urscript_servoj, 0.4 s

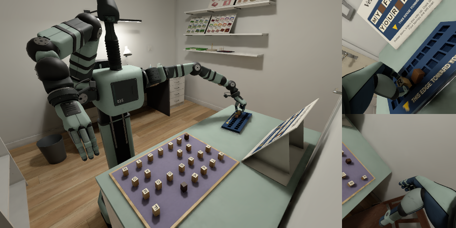R joints 159 -18 -46 114 -49 -16 1, 483 -291 303, 0 0 -100, 100 0 0, 81, tips 13 -10 103, 18 89 104, 3 90 105, -11 90 102. L joints 120 67 -8 45 -14 -35 -49, 443 706 54, 0 0 -100, -98 -19 0, 7, tips 13 -25 104, 13 -52 105, 6 -38 52, -8 -36 47. Torso joints 692. Base. Camera 885 -354 561, -67 59 -45, 67 74 -1
servoj([2.7816, -0.3204, -0.8066, 1.9844, -0.8596, -0.2828, 0.0152]) # right
rq_move(0) # right
set_thumb([0.013, -0.010, 0.103]) # right
set_index([0.018, 0.089, 0.104]) # right
set_middle([0.003, 0.090, 0.105]) # right
set_ring([-0.011, 0.090, 0.102]) # right
servoj([2.0950, 1.1736, -0.1327, 0.7893, -0.2364, -0.6147, -0.8569]) # left
rq_move(231) # left
set_thumb([0.013, -0.025, 0.104]) # left
set_index([0.013, -0.052, 0.105]) # left
set_middle([0.006, -0.038, 0.052]) # left
set_ring([-0.008, -0.036, 0.047]) # left
set_torso([0.692])
set_base([0.000, 0.000, 0.0000])

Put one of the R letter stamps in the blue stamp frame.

servoj([2.1065, 1.1710, -0.1432, 0.8031, -0.2346, -0.6058, -0.8580]) # left
rq_move(255) # left
set_thumb([0.014, -0.041, 0.099]) # left
set_index([0.016, -0.036, 0.099]) # left
set_middle([0.006, -0.038, 0.053]) # left
set_ring([-0.008, -0.035, 0.047]) # left
